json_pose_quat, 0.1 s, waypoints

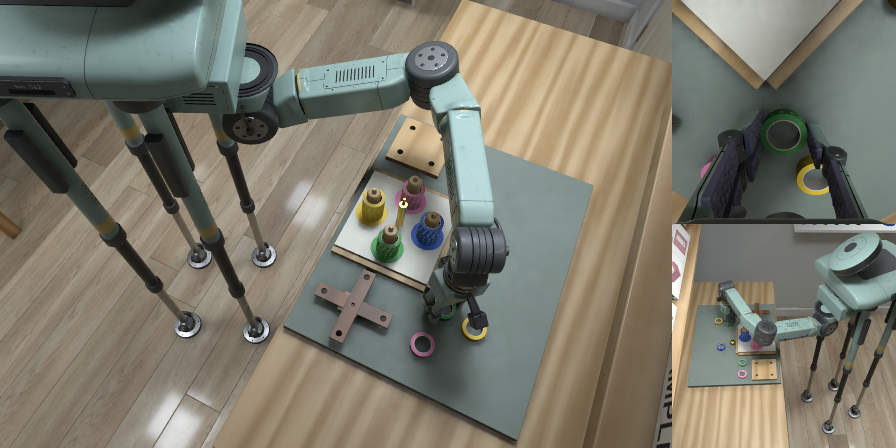R 615 -354 896, 0 0 -100, 94 34 0, 43. Base. Camera 419 -686 1819, -2 48 -88, 100 3 0
{"arm": {"position": [0.615, -0.354, 0.896], "rotation": [0.001, -0.574, -0.819, 0.000], "gripper": 0.043}, "base": [0.000, 0.000, 0.000]}

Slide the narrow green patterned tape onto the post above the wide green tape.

{"arm": {"position": [0.609, -0.348, 0.928], "rotation": [-0.001, -0.571, -0.821, 0.001], "gripper": 0.039}}
